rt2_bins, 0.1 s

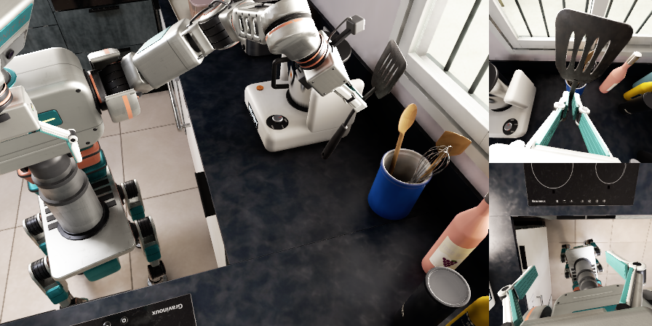R 415 55 348, 0 0 -100, 0 -100 0, 144. L 582 706 404, 13 65 -75, 93 -33 -13, 9. Camera 1029 211 910, -59 30 -75, 46 89 -1

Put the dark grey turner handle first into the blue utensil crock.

0 128 128 128 128 128 128 0 135 141 131 138 120 134 255
